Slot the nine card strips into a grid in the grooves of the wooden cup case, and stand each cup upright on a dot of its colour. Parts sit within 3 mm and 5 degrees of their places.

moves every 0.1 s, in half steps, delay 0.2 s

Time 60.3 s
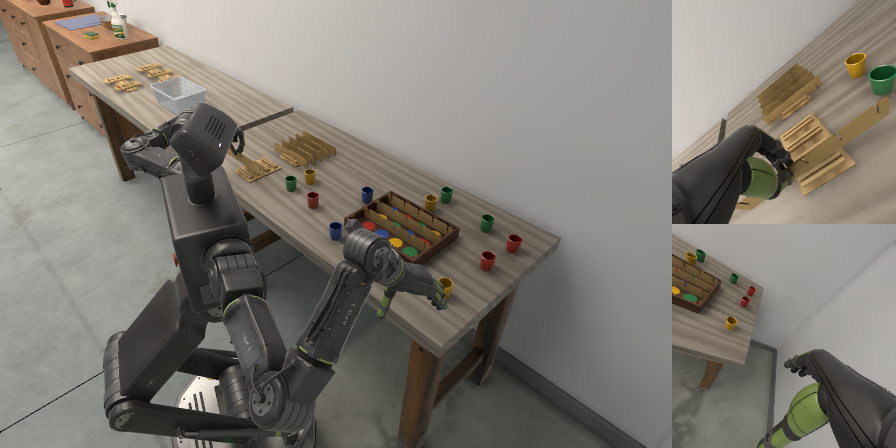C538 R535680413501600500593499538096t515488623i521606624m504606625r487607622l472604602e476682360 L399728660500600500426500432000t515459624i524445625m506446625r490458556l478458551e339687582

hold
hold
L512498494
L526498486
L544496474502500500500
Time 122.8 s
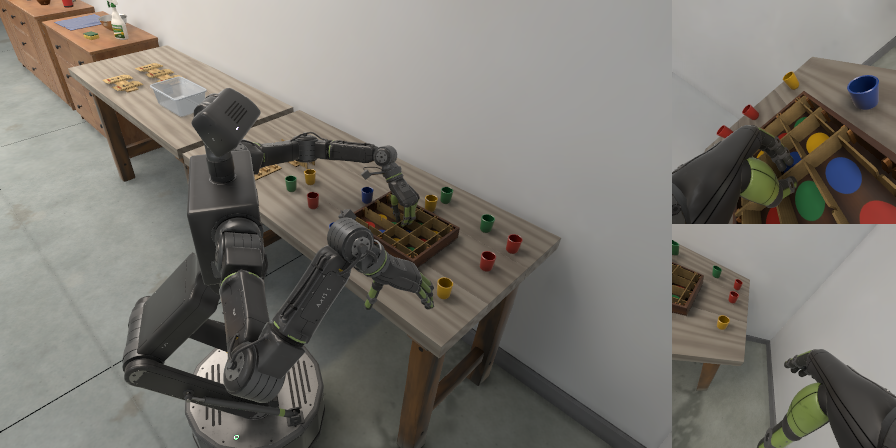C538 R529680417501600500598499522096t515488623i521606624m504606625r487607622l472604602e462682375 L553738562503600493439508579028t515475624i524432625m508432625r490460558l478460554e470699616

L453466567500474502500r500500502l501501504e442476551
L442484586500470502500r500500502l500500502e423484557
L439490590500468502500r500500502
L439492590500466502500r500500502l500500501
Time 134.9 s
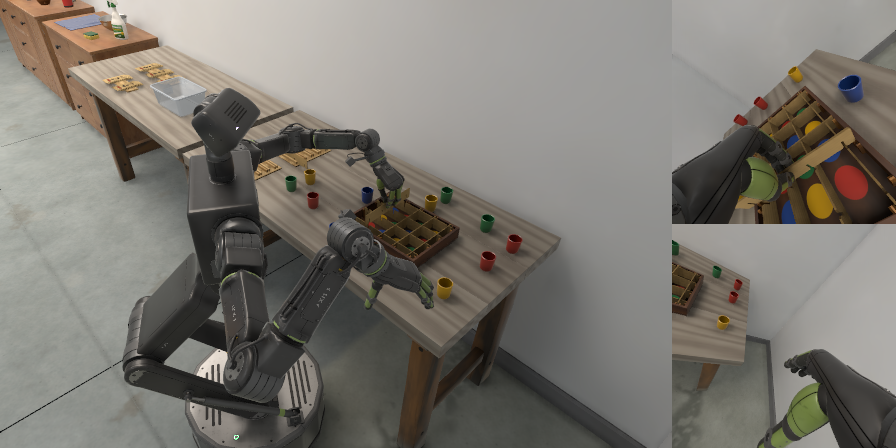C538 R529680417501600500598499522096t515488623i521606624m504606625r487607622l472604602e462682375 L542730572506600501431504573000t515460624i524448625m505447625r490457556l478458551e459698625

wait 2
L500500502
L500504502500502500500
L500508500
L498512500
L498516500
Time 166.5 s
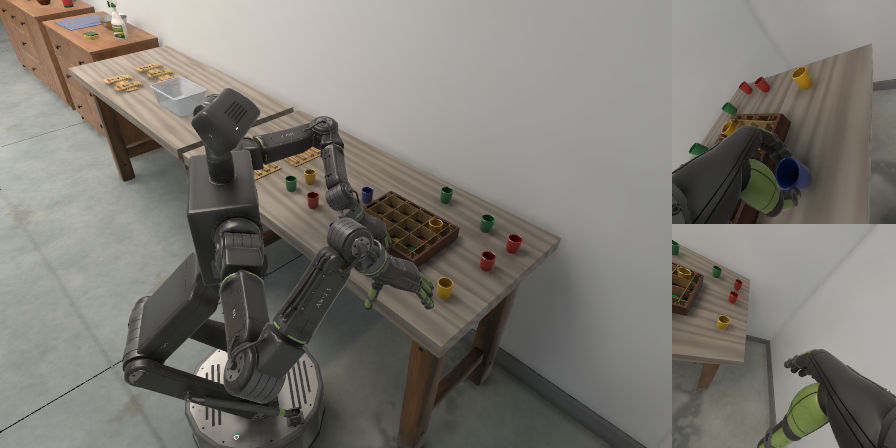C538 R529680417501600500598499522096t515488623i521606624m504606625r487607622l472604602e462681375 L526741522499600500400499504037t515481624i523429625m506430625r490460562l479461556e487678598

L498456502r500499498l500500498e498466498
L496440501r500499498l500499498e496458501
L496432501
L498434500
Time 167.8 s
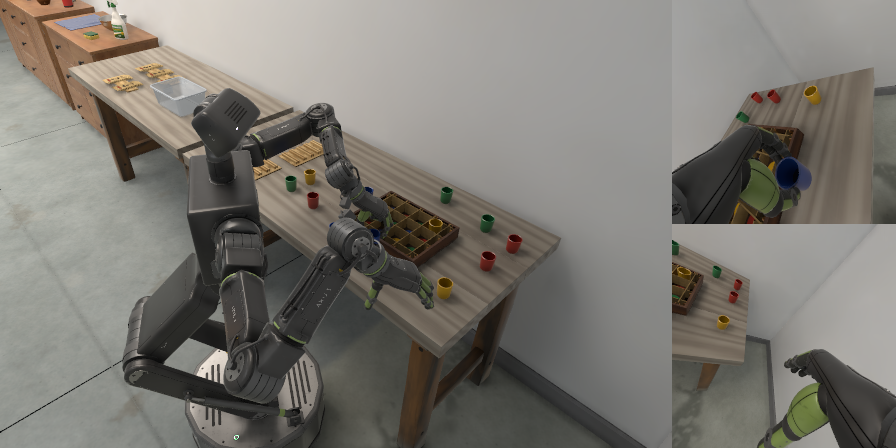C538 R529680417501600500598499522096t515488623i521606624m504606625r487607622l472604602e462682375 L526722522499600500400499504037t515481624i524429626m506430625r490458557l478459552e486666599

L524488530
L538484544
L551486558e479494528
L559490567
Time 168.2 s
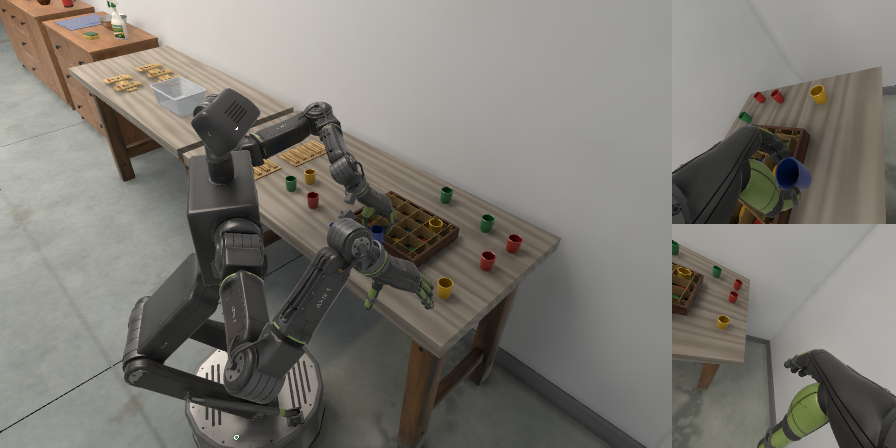C538 R529680417501600500598499522096t515488623i521606624m504606625r487607622l472604602e462682375 L532720528499600500400499503037t515481624i524429626m506430625r490458557l478459552e483667603

L562494572
L562498572
L561502570500502498500
L559506569
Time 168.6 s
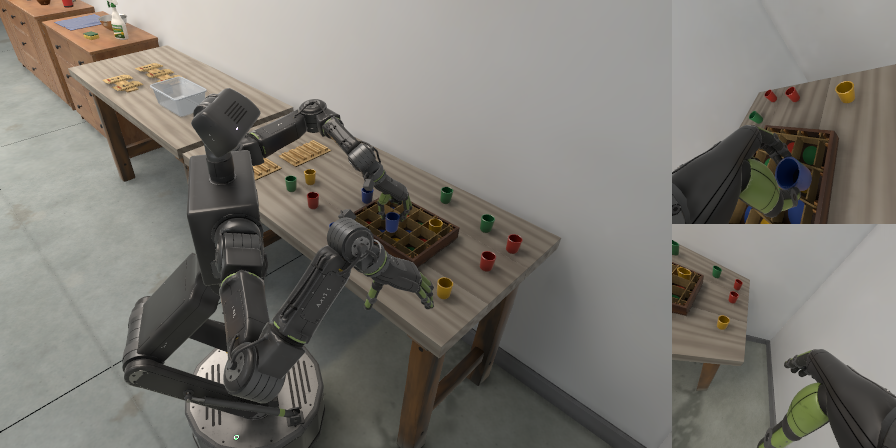C538 R529680417501600500598499522096t515488623i521606624m504606625r487607622l472604602e462682375 L546719543499600500400499504037t515481624i524429626m506430625r490458557l478459552e479668609

L549514558
L536520544e500510502
L521520525
L506518511
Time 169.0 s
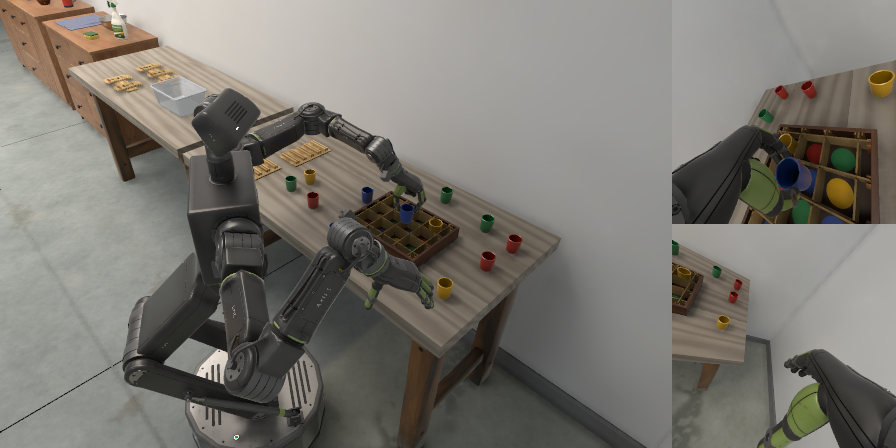C538 R529680417501600500598499522096t515488623i521606624m504606625r487607622l472604602e462682375 L557723555500600500400500504037t515481624i524429626m506430625r490458557l478459552e478671611

L498512502
hold
hold
hold
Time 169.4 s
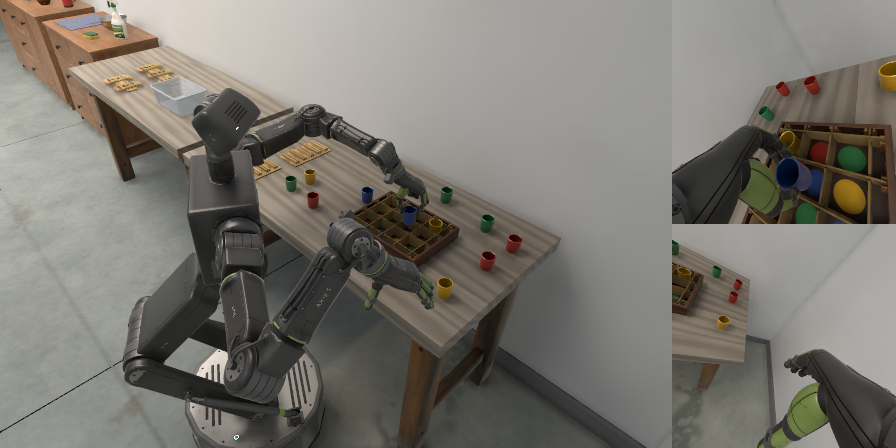C538 R529680417501600500598499522096t515488623i521606624m504606625r487607622l472604602e462682375 L558726557500600500400500504037t515481624i524429626m506430625r490458557l478459552e478673611

hold
L498496500
hold
hold
L498496502
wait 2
L496504501
L496514501
L496528501498500502500
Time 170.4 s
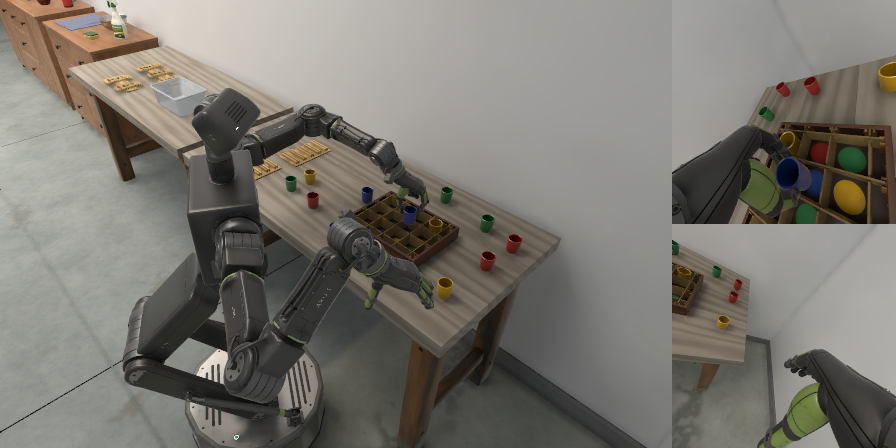C538 R529680417501600500598499522096t515488623i521606624m504606625r487607622l472604602e462682375 L559725556500600500400500504037t515481624i524429626m506430625r490458557l478459552e478673611

L496536501
L498538500
L498534502
L496528503
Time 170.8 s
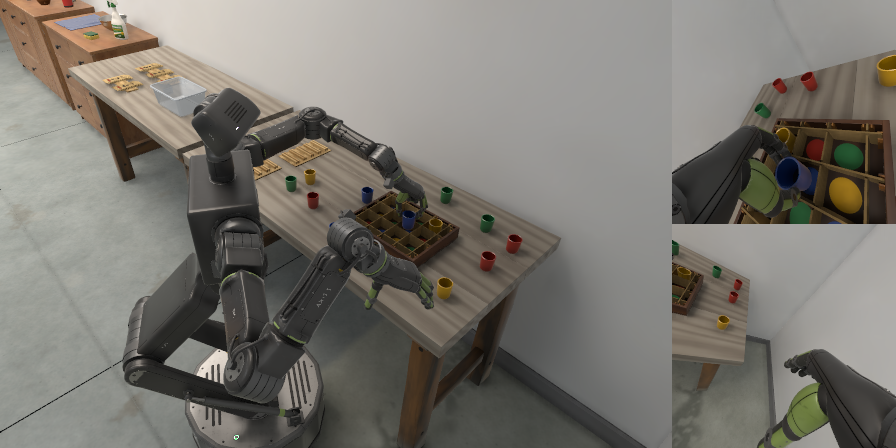C538 R529680417501600500598499522096t515488623i521606624m504606625r487607622l472604602e462682375 L558732556499600499400499504037t515481624i524429626m506430625r490458557l478459552e478677611

L496518503
L498508500
hold
hold
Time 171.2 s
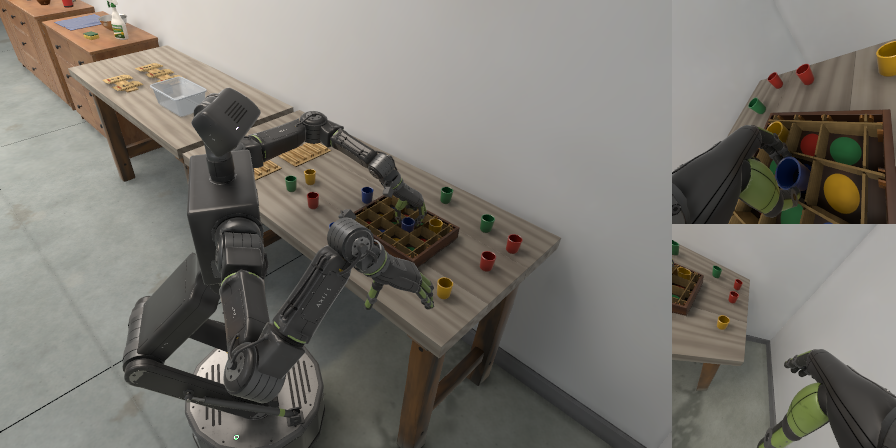C538 R529680417501600500598499522096t515488623i521606624m504606625r487607622l472604602e462682375 L558738556499600499400499504037t515481624i524429626m506430625r490458557l478459552e478679611

hold
Lt500497500i500502500m500502500
L496498503500498500500t501500500i500501500m500501500
Lt500502500i500498500m500498500
L498498502500498500500t500504500i500495500m500496500
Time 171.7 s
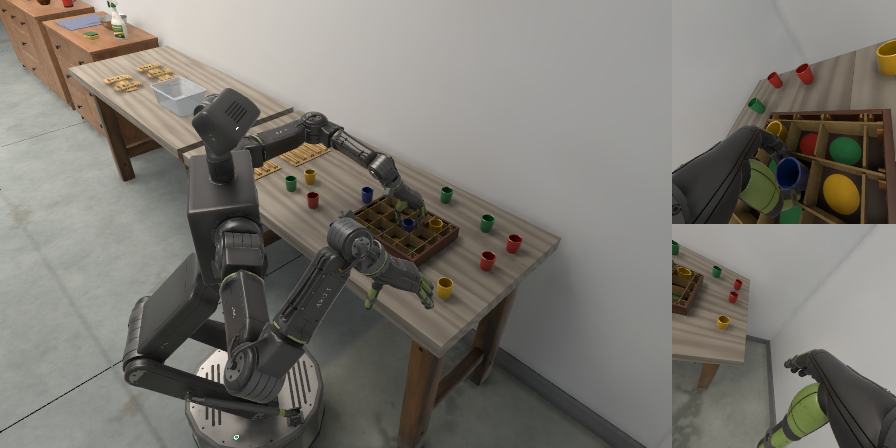C538 R529680417501600500598499522096t515488623i521606624m504606625r487607622l472604602e462682375 L558738556499600499400499504038t515482624i524428626m506430626r490458557l478459552e478679611

Lt500510500i500487500m500486500r500500502l500500502
L498494500500498500500t500518500i500480500m500477500r500502503l501502503
L498486500t500518500i500482499m500475499r500501506l501502503
L499474504t500508500i500482499m500480499l500501502e496480503
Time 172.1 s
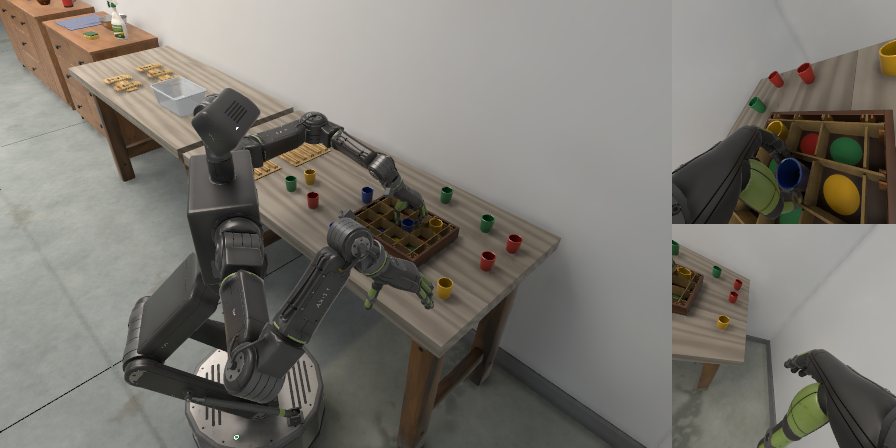C538 R529680417501600500598499522096t515488623i521606624m504606625r487607622l472604602e462682375 L558737556499600500400499502057t515492625i523420626m506420625r490459559l478459554e479679611

L489456518i500496499m500497499r500500504l500500502
L474446535t500498500i500501500m500504500l500500502
L456458561m500505501r500500502
L442478584500500498500l500500502
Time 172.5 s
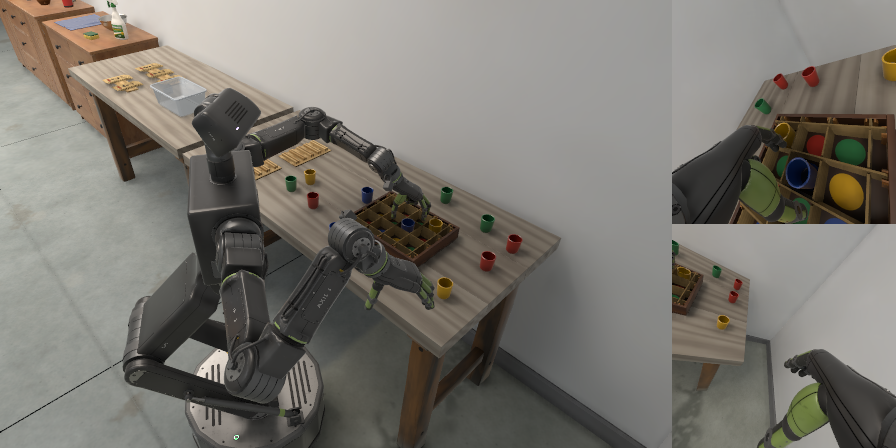C538 R530680417501600500598499522096t515488623i521606624m504606625r487607622l472604602e462682375 L556729560499600500400499502080t515500625i524406625m506404625r490460564l479460557e475674614

L438492593
L439494590500502500500m500501500l500500502e418498553
L439496590e413500548
L437498591e408504543
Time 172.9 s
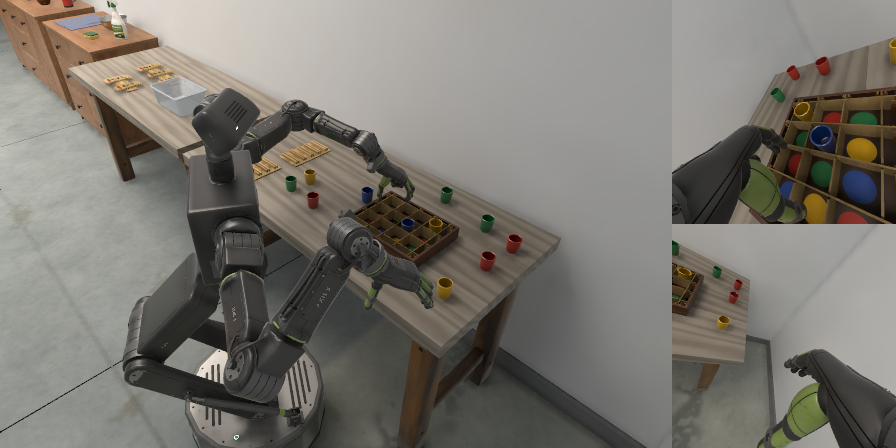C538 R529680417501600500598499522096t515488623i521606624m504606625r487607622l472604602e462682375 L543726579500600500400500503078t515500624i524407625m506407625r490459566l478461559e458674628

L437504591
L439504590
L444506583500502500500
L452510570
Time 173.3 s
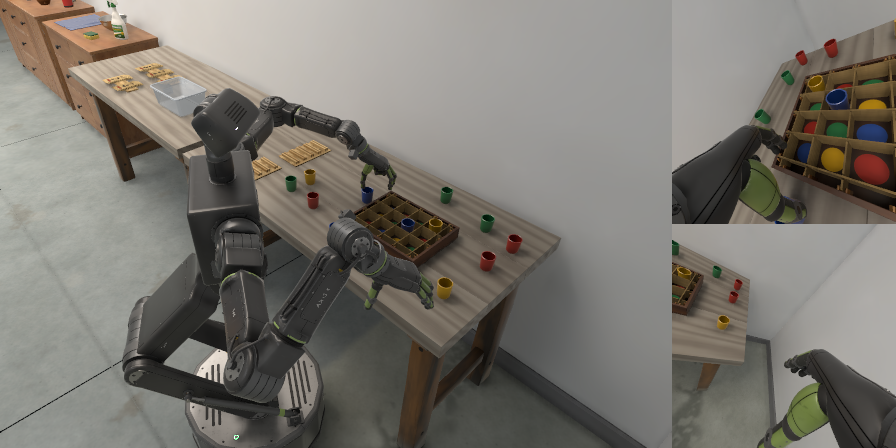C538 R529680417501600500598499522096t515488623i521606624m504606625r487607622l472604602e462682375 L530727599500600500400500503078t515500624i524407625m506407625r490459566l478461559e438676636

L470514546
L486516523
L495512507
L498504502
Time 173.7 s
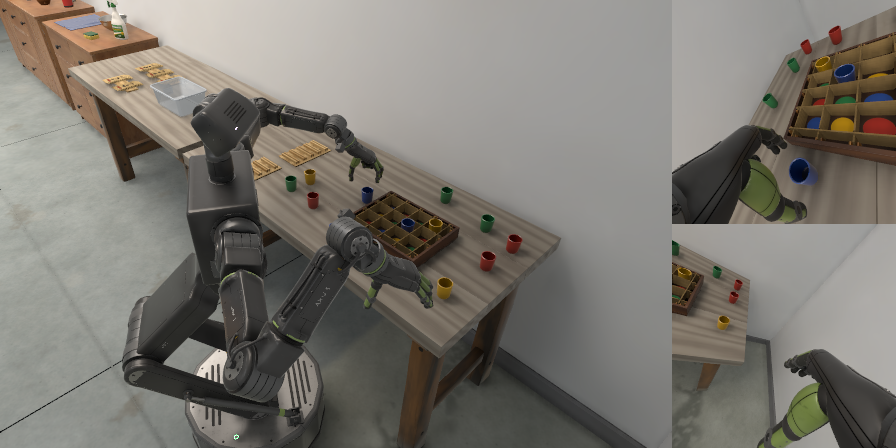C538 R529680417501600500598499522096t515488623i521606624m504606625r487607622l472604602e462682375 L523730610500600500400500504078t515500624i524407625m506407625r490459566l478461559e427678638

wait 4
L500500500
L502500500
hold
hold
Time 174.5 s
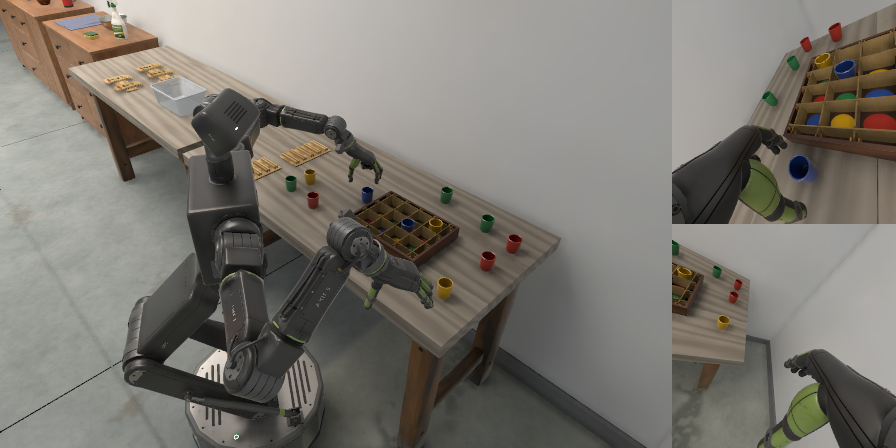C538 R529680417501600500598499522096t515488623i521606624m504606625r487607622l472604602e462682375 L523731610500600500400500504078t515500624i524407625m506407625r490459566l478461559e427678638

hold
L504508497t500489500i500513500m500512500
L509518494t500488500
L513532494t500489500i500512500m500512500
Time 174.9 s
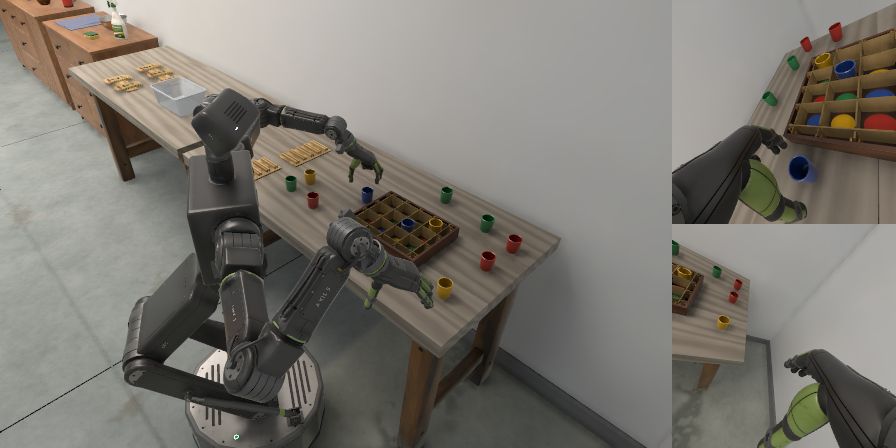C538 R529680417501600500598499522096t515488623i521606624m504606625r487607622l472604602e462682375 L524731610500600500400500504073t515498625i524410625m506410625r490459566l478461559e428679638

L515540493t500490500i500512500m500512500
L509536496t500490500i500511500m500511500
L502524500t500491500i500505500m500505500e506502501
L498512500t500501500e500498500
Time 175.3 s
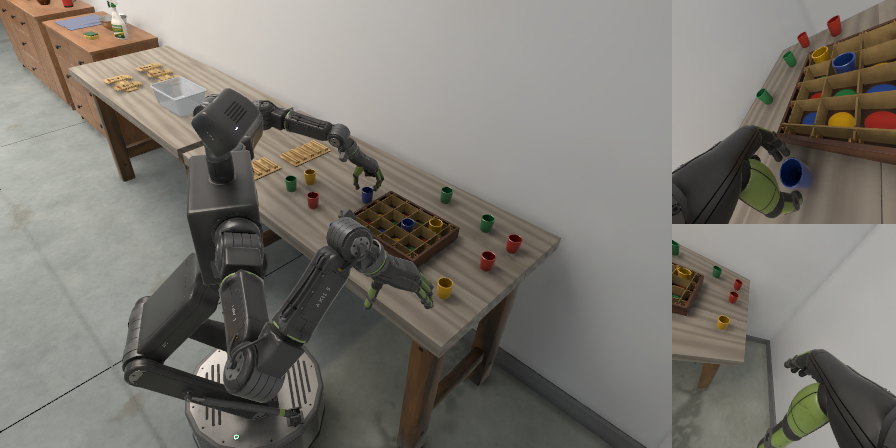C538 R529680417501600500598499522096t515488623i521606624m504606625r487607622l472604602e462682375 L527739608500600500400500504041t515483625i524427625m506427626r490459566l478461559e432680637

L498504500t500497499i500502499m500502499r500500499l501500499e500498500
Lt500496499i499504499m500504499r500500497l501500497
Lt500493499i499505500m500505499
Lr500500497
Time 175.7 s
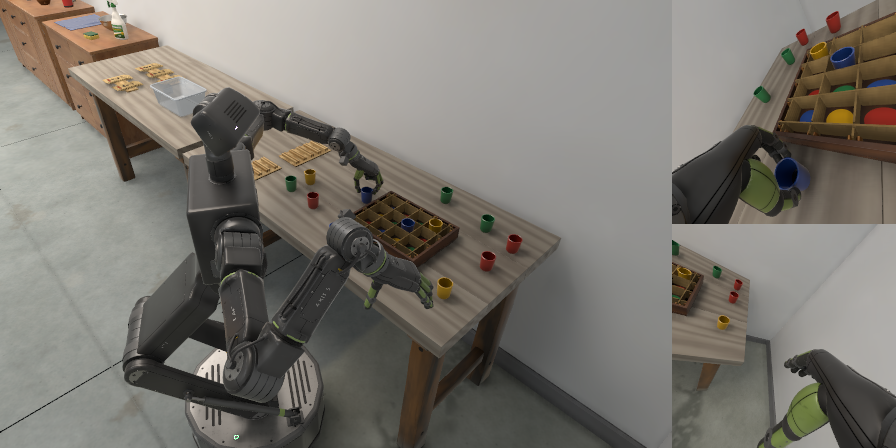C538 R529680417501600500598499522096t515488623i521606624m504606625r487607622l472604602e462682375 L527741608500600500400500504038t515482624i524429625m506428625r490459565l479461558e432680637

Li500504500m500504499r500500497l500500498
L498496500l500500498
L498490500r500500497l500500498
L500478500l500499498
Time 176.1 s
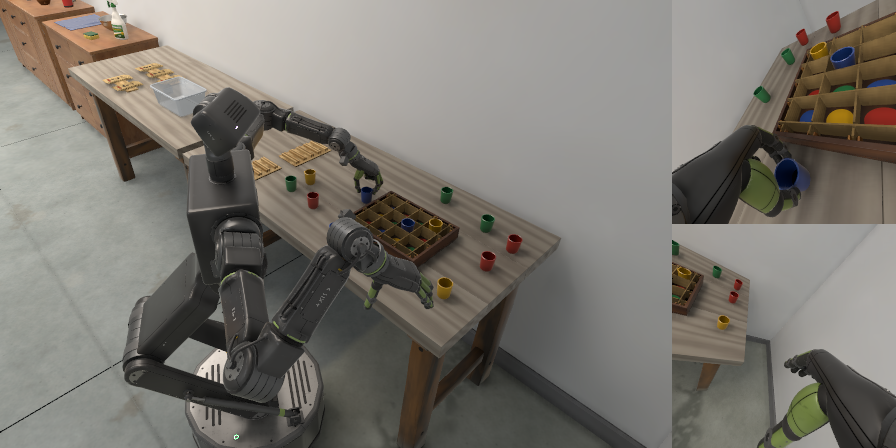C538 R529680417501600500598499522096t515488623i521606624m504606625r487607622l472604602e462682375 L526741608500600500400500504038t515482624i524430626m506429625r491460561l479460555e432680637

L500458500
L498440500t501493499r499499498l500499498
L498434500
L498436500
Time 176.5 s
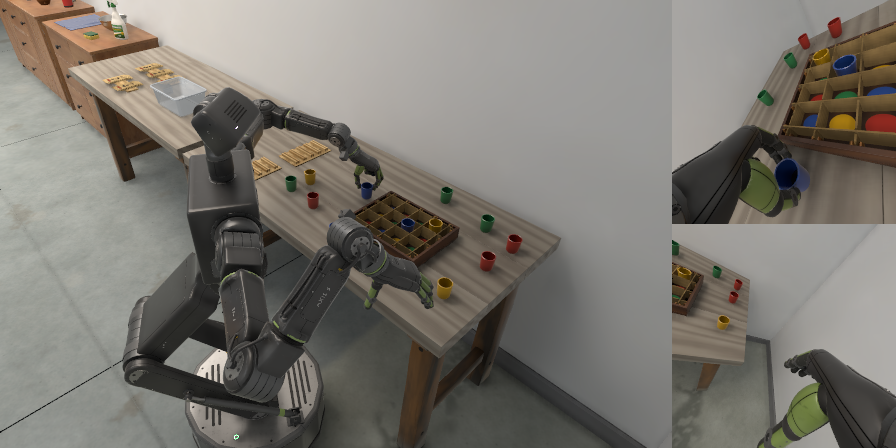C538 R529680417501600500598499522096t515488623i521606624m504606625r487607622l472604602e462682375 L527733608500600500400500504038t515482624i524430626m506429625r490459559l479459553e431678637

L500452500
L500470500
L500486500
hold
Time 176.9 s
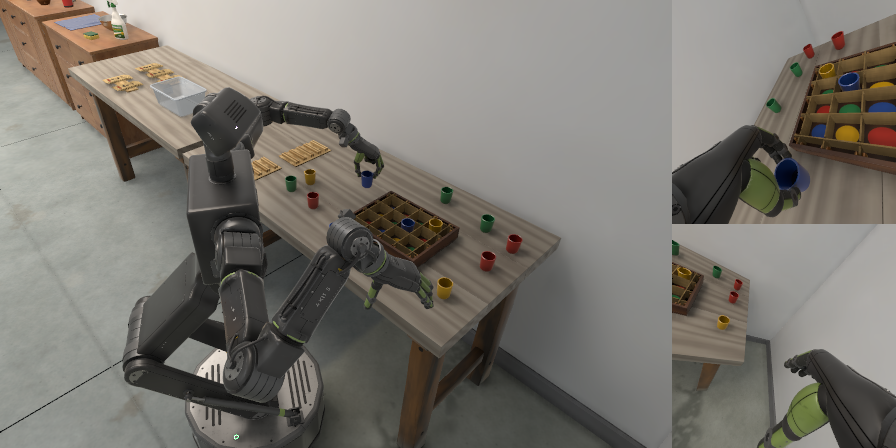C538 R529680417501600500598499522096t515488623i521606624m504606625r487607622l472604602e462682375 L527722608500600500400500504037t515482624i524430626m506429625r490459558l478459552e431676637

L498498500
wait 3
L507498495
L518498485
L533496470e543486490
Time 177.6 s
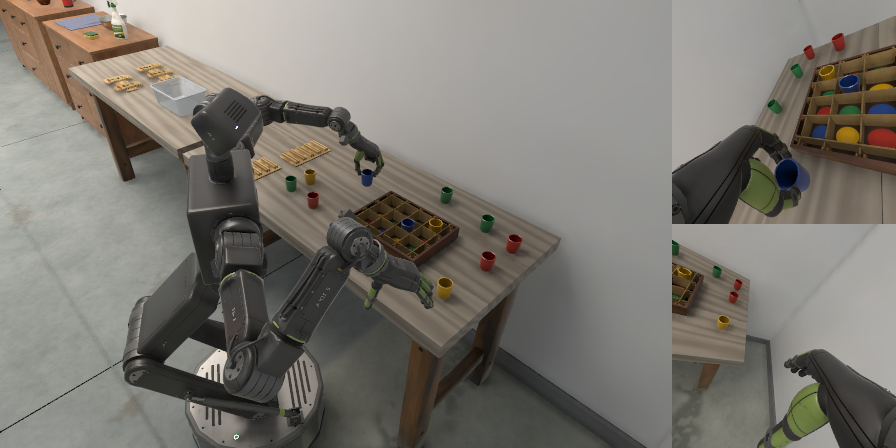C538 R529680417501600500598499522096t515488623i521606624m504606625r487607622l472604602e462682375 L527722608500600500400500504037t515482624i524430626m506429625r490459558l478459552e432676637

L549494457
L565492445
L570496439
L563502444
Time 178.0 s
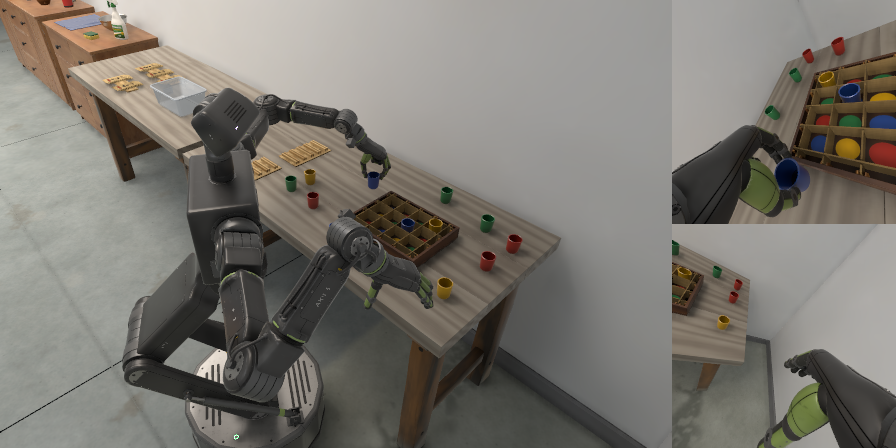C538 R529680417501600500598499522096t515488623i521606624m504606625r487607622l472604602e462682375 L535721601500600500400500504037t515482624i524430626m506429625r490459558l478459552e444673634

L551510456
L528516475
L508518490
L498512500
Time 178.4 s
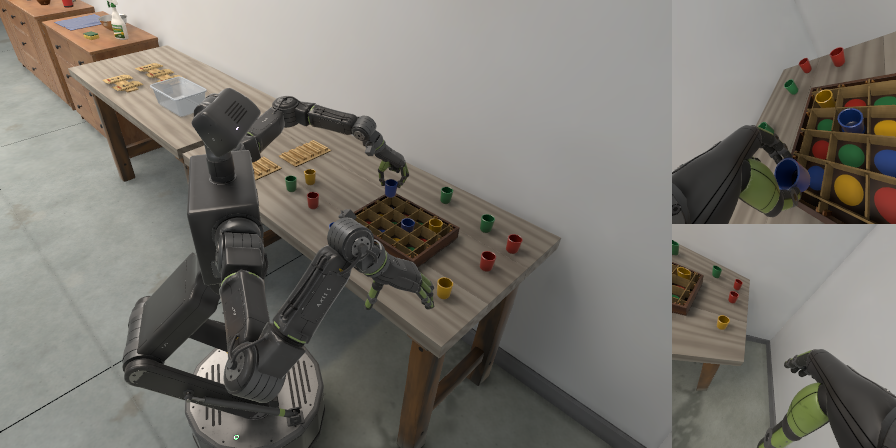C538 R529680417501600500598499522096t515488623i521606624m504606625r487607622l472604602e462682375 L548723589499600500400499504037t515482624i524430626m506429625r490459558l478459552e457673628

hold
L498498502
hold
hold
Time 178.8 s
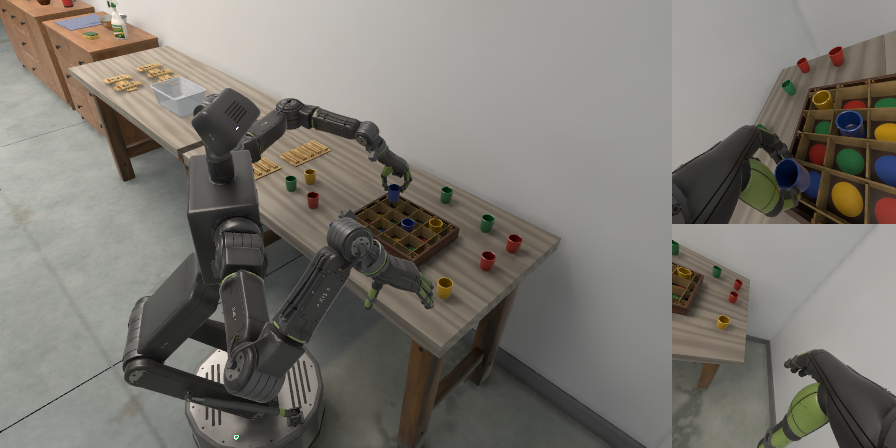C538 R529680417501600500598499522096t515488623i521606624m504606625r487607622l472604602e462682375 L549725589500600500400500504037t515482624i524430626m506429625r490459558l478459552e458674628

L498504500500502500500
L496514503
L496526503
L496534503498500500500
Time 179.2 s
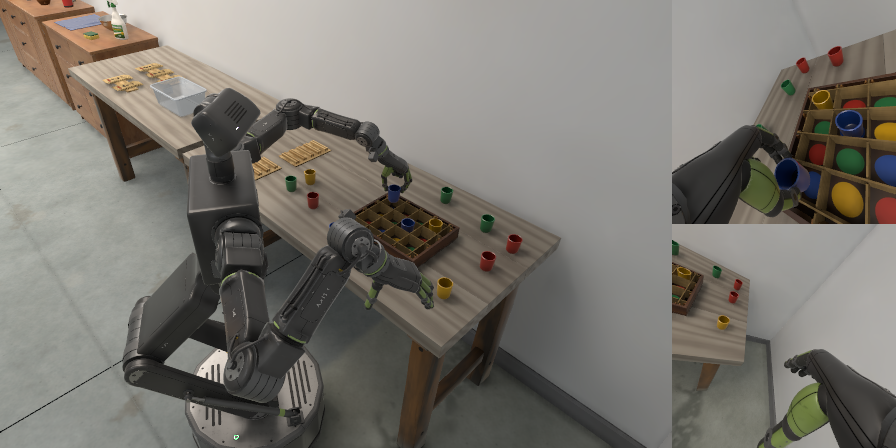C538 R529680417501600500598499522096t515488623i521606624m504606625r487607622l472604602e462682375 L549727589500600500400500505037t515482624i524430626m506429625r490459558l478459552e458675628

L498536502e500506500
L498536502e500504500
L498526500e502510500
L498518500
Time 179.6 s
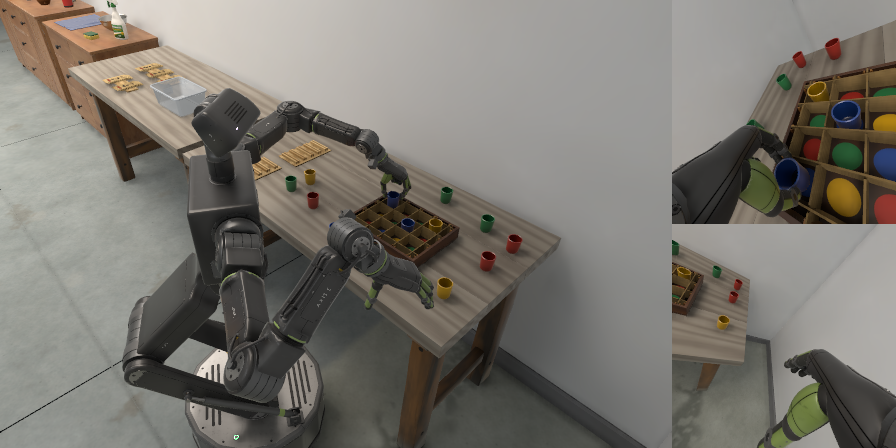C538 R529680417501600500598499522096t515488623i521606624m504606625r487607622l472604602e462682375 L549735589499600499400499505037t515482624i524430626m506429625r490459558l478459552e458677628

hold
hold
hold
hold
